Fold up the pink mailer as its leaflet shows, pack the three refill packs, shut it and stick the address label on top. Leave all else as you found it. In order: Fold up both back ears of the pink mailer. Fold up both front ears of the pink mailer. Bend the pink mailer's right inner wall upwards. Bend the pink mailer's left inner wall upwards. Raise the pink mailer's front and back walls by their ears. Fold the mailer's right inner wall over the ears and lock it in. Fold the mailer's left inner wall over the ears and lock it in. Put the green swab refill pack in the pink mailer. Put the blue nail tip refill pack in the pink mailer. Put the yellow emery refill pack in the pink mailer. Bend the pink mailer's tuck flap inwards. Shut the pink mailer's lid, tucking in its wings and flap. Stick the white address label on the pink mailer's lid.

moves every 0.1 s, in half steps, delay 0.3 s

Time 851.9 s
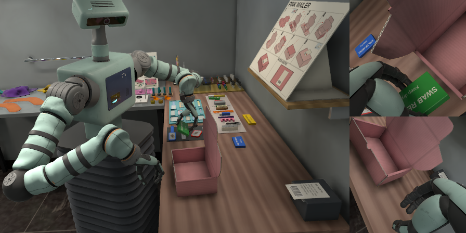C523 R472633436500600500592500540022t512522604i518557606m503556605e385615412 L501634530446584489416445495050t513493605i518431605m504431605e516601609

L503512397479534454500
L505514398477534453500
L506514407480534455500e468540453
L501506442487522470500e485518474
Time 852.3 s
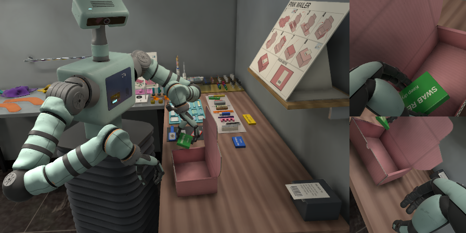C523 R472633435500600500592500540022t512522604i518557606m503556605e385615412 L503638507471595488406475522050t513493605i518431605m504431605e514613588

hold
hold
hold
L499498502498500499500
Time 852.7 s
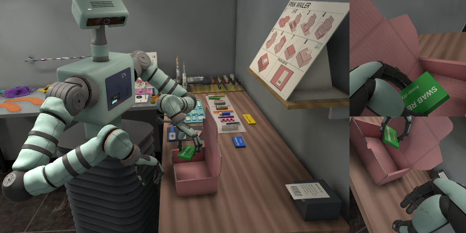C523 R472633435500600500592500540022t512522604i518557606m503556605e385615412 L505640491493598481409502541050t513493605i518431605m504431605e508621577

L500506500
L507546503
L514586504
L514598504e489512526
